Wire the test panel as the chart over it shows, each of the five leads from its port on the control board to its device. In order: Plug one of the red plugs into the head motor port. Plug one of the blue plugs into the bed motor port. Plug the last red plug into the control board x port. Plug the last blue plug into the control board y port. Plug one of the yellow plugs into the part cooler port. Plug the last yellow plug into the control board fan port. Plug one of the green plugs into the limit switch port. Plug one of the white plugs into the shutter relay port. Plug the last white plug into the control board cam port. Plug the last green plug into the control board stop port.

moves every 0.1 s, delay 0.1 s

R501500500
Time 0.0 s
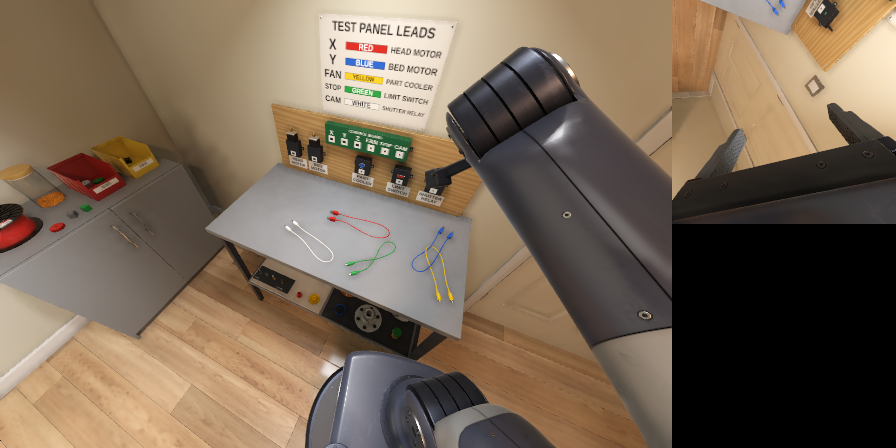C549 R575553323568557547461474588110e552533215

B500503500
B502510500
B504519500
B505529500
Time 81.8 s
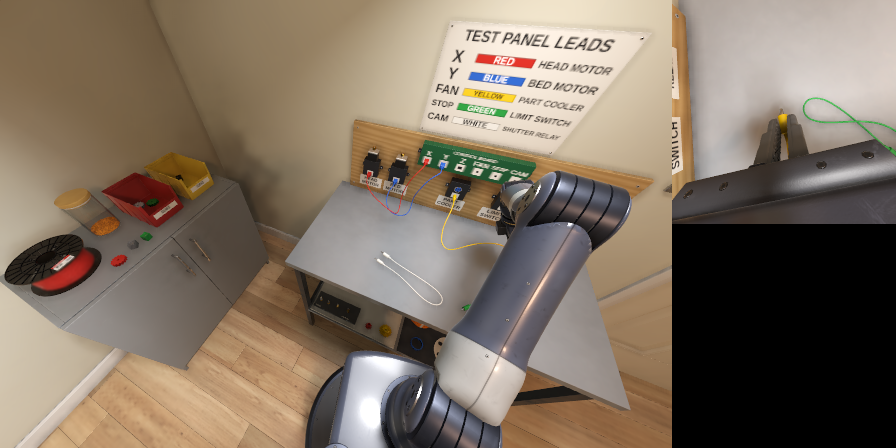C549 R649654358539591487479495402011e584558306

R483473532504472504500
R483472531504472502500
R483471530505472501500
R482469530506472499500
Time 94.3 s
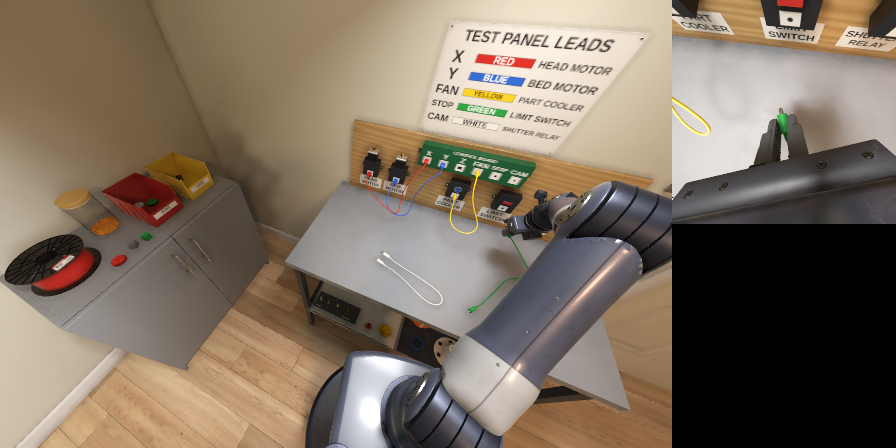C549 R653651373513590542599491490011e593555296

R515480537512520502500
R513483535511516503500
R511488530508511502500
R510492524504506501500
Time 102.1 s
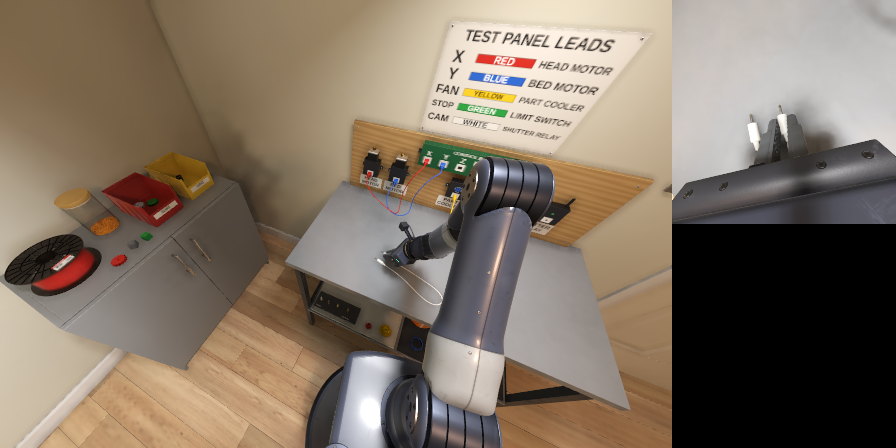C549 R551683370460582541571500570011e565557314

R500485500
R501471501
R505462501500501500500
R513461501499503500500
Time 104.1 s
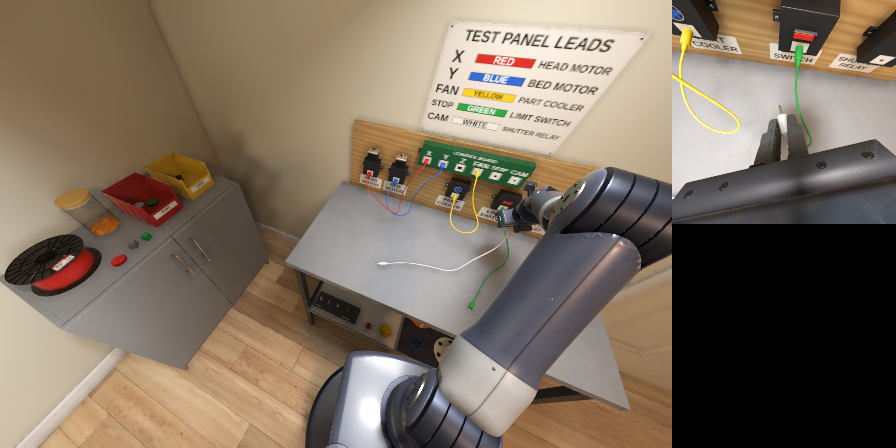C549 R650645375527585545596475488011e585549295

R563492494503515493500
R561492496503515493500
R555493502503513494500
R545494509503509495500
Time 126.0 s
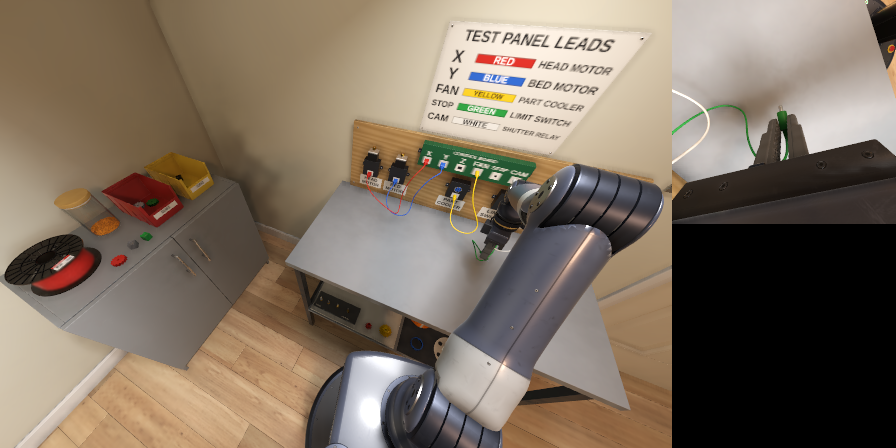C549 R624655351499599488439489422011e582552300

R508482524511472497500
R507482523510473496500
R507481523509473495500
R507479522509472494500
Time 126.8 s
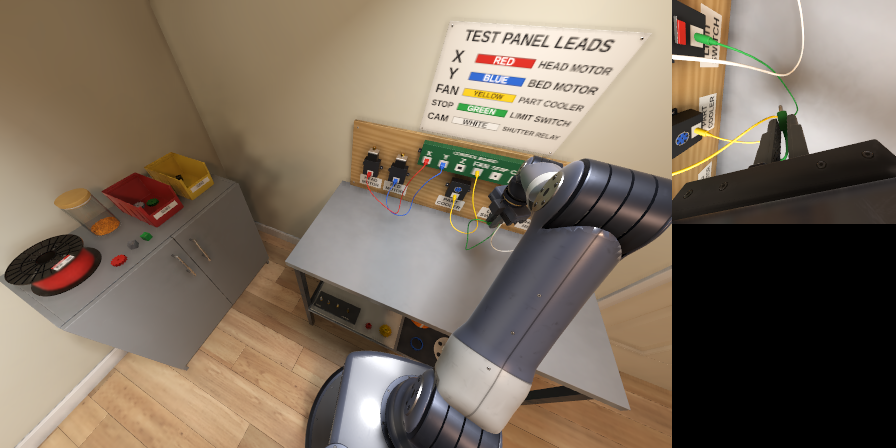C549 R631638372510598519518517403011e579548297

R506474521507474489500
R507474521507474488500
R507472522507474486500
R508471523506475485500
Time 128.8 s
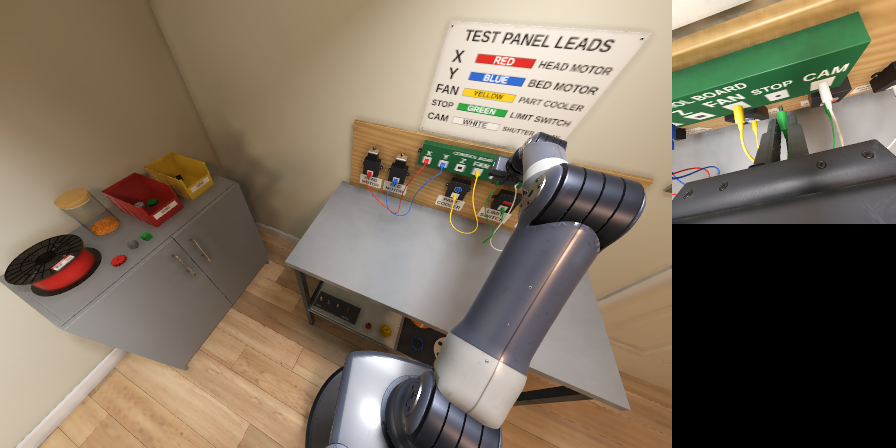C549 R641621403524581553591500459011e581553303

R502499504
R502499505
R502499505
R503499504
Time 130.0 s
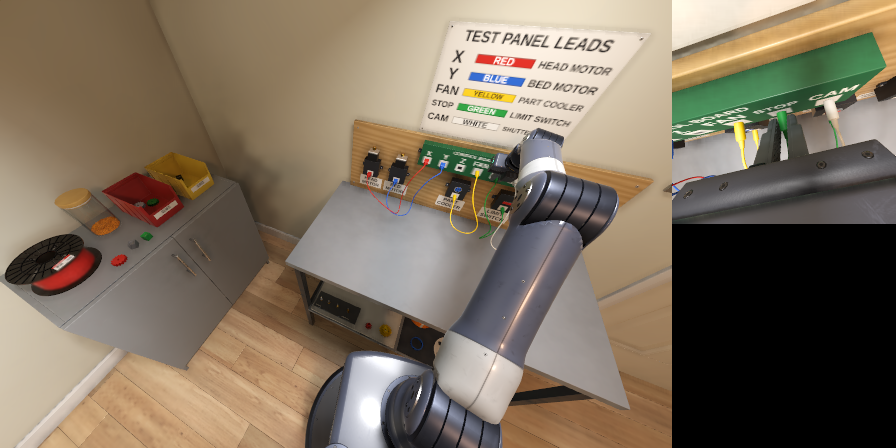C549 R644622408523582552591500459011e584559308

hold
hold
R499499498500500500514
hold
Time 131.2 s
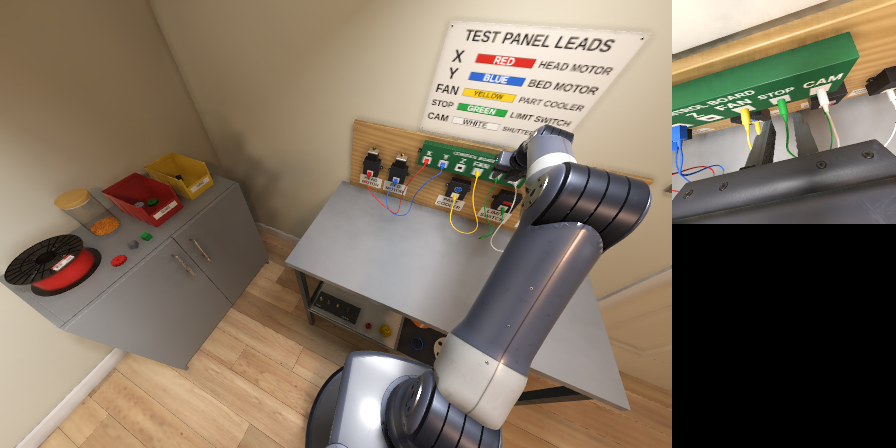C549 R640615401524581553591500459025e580552302

R485491450502505499540
R484497446503506498533
R483501446504507498500
R484504448504508498500
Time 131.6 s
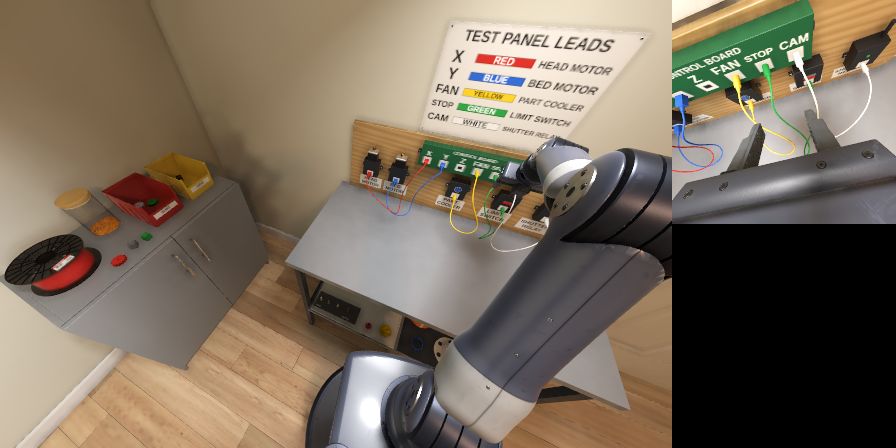C549 R633612380530578555588500452059e571538286

R485506452503507498500
R487506464502505499500
R491505476502503500500
R495503488501502500500
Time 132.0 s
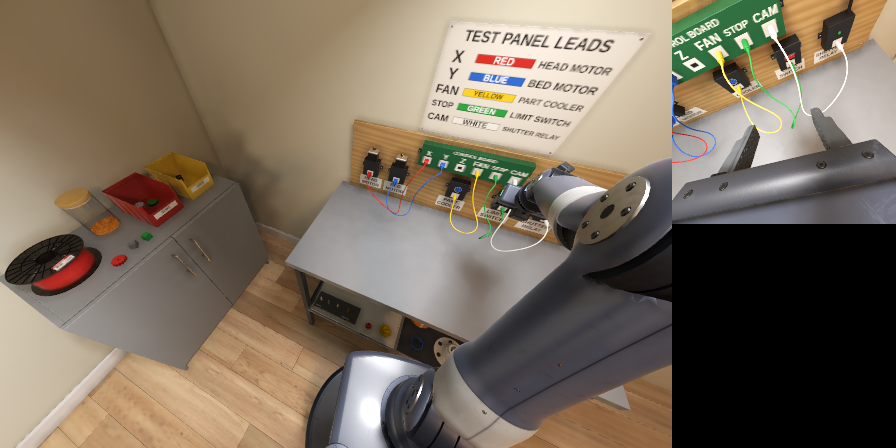C549 R627614362537574556583500445070e561530271

hold
hold
hold
R500500499
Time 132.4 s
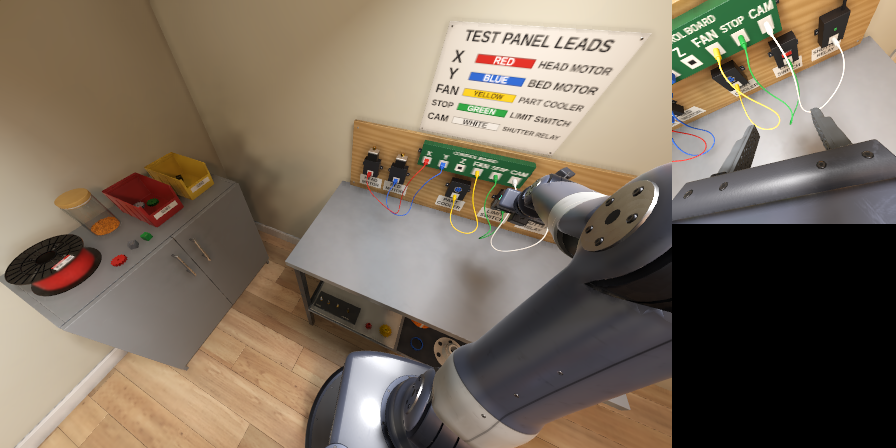C549 R626614360538574556583501444070e560529269

hold
hold
hold
hold
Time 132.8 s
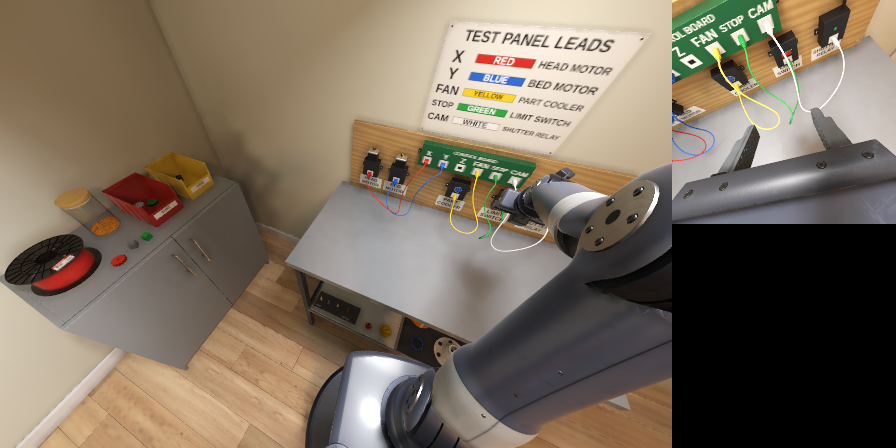C549 R626614360538574556583501444070e560529269

hold
hold
hold
hold
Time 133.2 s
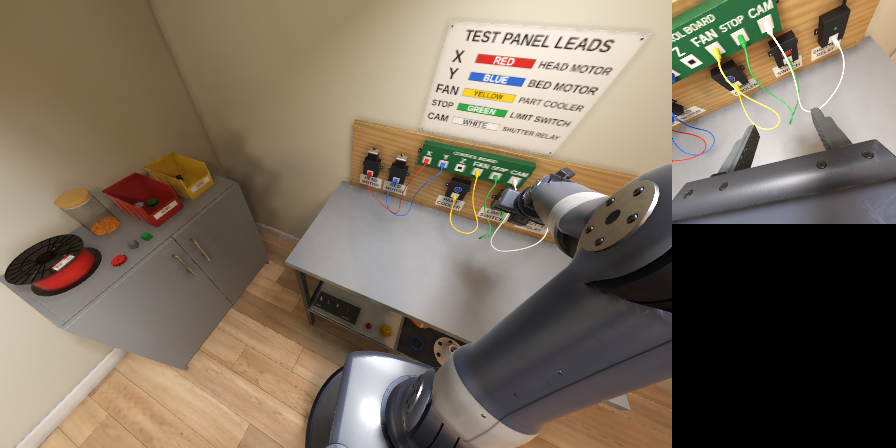C549 R626614360538574556583501444070e560529269

done
